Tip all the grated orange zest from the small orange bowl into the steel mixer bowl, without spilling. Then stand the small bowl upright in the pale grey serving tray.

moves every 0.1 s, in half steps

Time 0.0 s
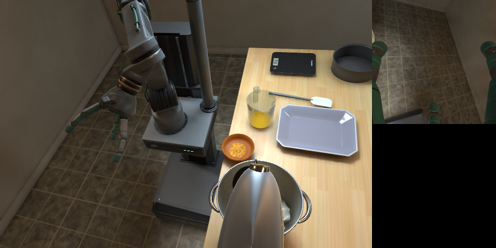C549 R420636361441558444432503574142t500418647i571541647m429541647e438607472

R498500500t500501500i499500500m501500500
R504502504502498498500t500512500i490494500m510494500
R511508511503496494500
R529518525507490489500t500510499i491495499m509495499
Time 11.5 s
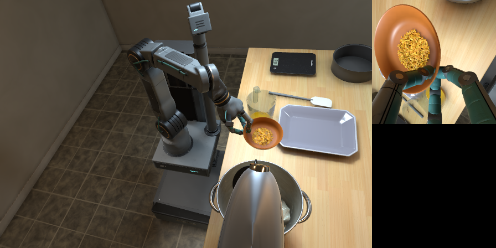C549 R522699406547586478429551548000t500492646i505504645m495505645e434654471

R564408430517534490500
R559420424519534488500
R549438421517530488500
R538452426515526490500
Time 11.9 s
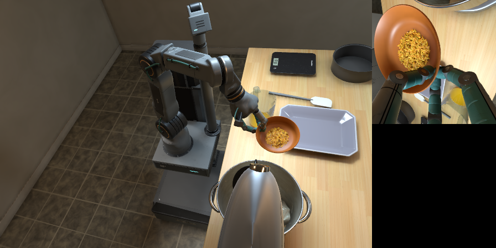C549 R532686395547585478441549565000t500492646i505504645m495505645e447654460

R527468441513520491500
R517480456511516493500
R509490473
R503494486
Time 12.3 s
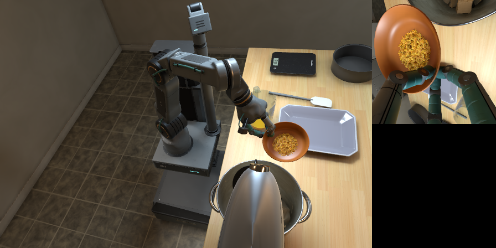C549 R536682387548585479450546573000t500492646i505504645m495505645e454656452

hold
hold
hold
hold
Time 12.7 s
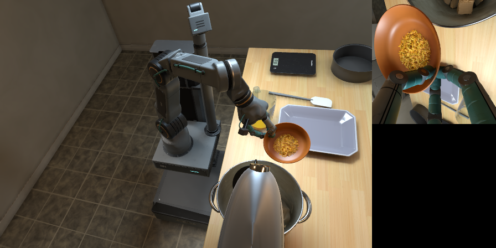C549 R536682386548585479450546574000t500492646i505504645m495505645e454656452

hold
hold
R496496502
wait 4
R498494500502502496500
R496492498507504493500
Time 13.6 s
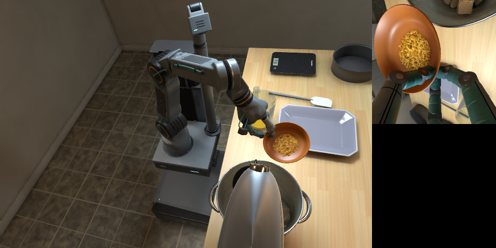C549 R536681386548585479450546574000t500492646i505504645m495505645e454656452

R494484495516510486500
R493480491524512480500
R491474489531516473500
R487472487533516469500
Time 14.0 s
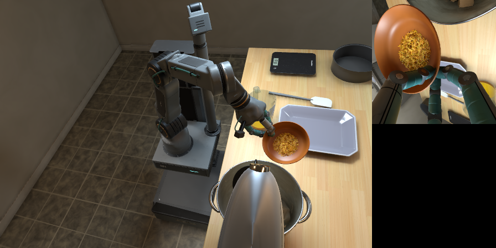C549 R536679385555582485459542581000t500492646i505504645m495505645e453656450

R485470486536516468500
R483468486536514466500
R482470484536514466500
R480470484536514464500
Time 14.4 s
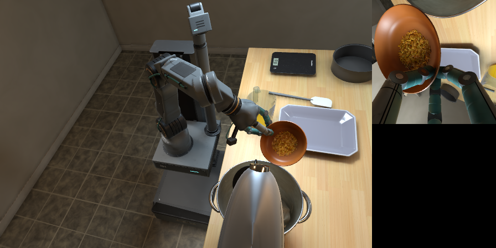C549 R534674384568573495473531591000t500492646i505504645m495505645e451656448

R478470482536512464500
R476470481536510464500
R474470479536508464500
R472472479536506464500
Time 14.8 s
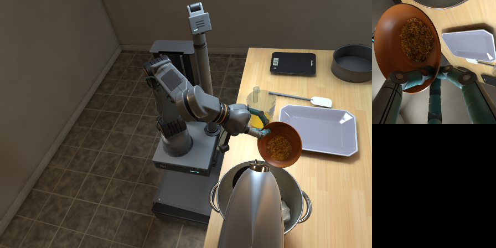C549 R531670381580559504483516597000t500492646i505504645m495505645e449656446

R470474479536506464500
R468476476536504462500
R468478476536504464500
R468478476536502464500
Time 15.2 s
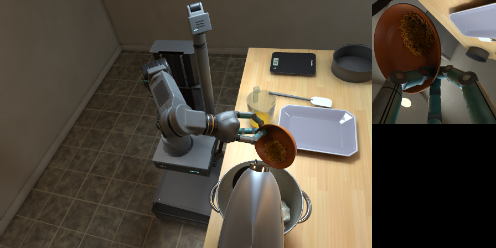C549 R528666378589543511487502599000t500492646i505504645m495505645e447657443

R470480479534500465500
R470482479532500467500
R470484479530498469500
R472486479530498469500
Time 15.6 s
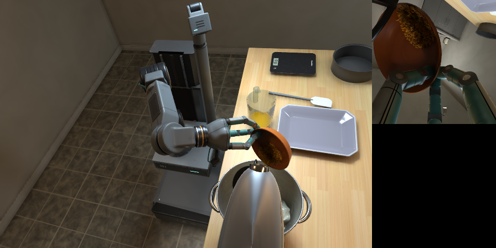C549 R523662374596522517486484598000t500492646i505504645m495505645e445658440

R472488479529496471500
R474490479527496471500
R474490479527494473500
R476490481527494473500
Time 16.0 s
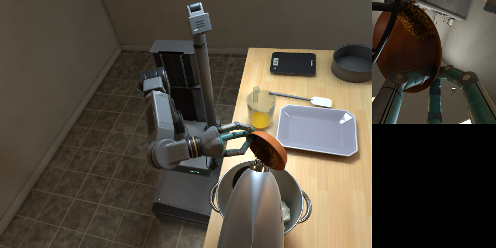C549 R519660371598504521481472594000t500492646i505504645m495505645e445659435

R476492479527494473500
R478494480529492473500
R478494480527492475500
R480496480525492477500
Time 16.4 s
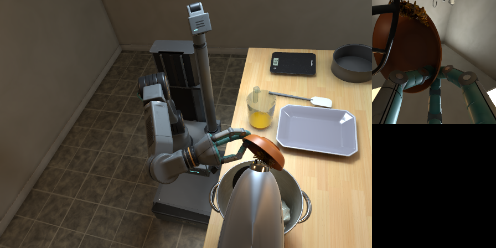C549 R516659368596487524473461588000t500492646i505504645m495505645e444661430

R484498484520494480500
R487498489516494486500
hold
R494498497505498494500
